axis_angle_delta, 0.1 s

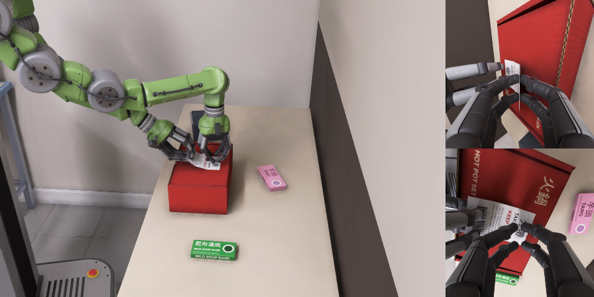R 619 -102 130, 0 0 -100, 100 9 0, 4, tips 18 -10 147, 18 10 146, -18 9 147, -18 -10 147. L 542 -78 129, 74 -20 -64, -61 19 -77, 0, tips 19 5 146, 18 -7 146, -18 -6 146, -18 6 145. Base. Camera 425 -1362 929, 15 84 -52, 99 -17 0

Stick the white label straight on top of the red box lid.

right position: -0.2 0.3 -1.8; rotation: 0.85 -0.53 -0.05 0.4; gripper: 0.4; thumb: 0.0 0.0 0.0; index: 0.0 0.0 0.0; middle: 0.0 0.0 0.0; ring: 0.0 0.0 0.0
left position: 0.0 -0.1 0.1; rotation: -0.57 0.19 0.80 0.1; thumb: 0.0 -0.8 -0.3; index: 0.0 1.4 -0.7; middle: 0.0 1.7 -0.9; ring: 0.0 -1.2 -0.6
base: 0.0 0.0 0.0
